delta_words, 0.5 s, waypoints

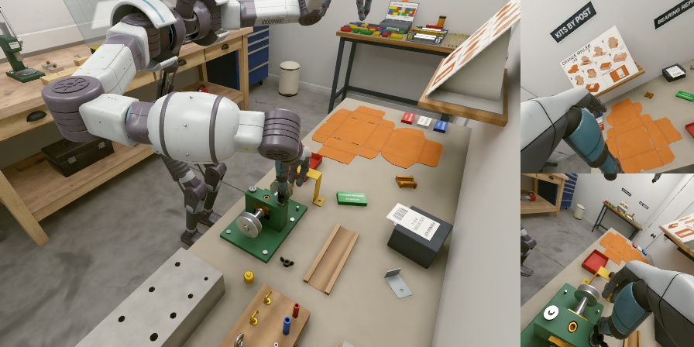R 85 521 600, 0 100 -1, 55 1 83, 40, tips 21 27 153, 34 88 155, 9 88 155. L 293 194 1154, 0 100 0, -91 0 42, 119, tips 22 14 152, 30 -130 154, 6 -130 154. Base. Camera 656, 0 63 78, 100 0 0

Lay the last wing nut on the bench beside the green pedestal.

R left 28 up 1 near 24 tipaway 0 close 1t500500500 L right 0 tipaway 0 B500500500
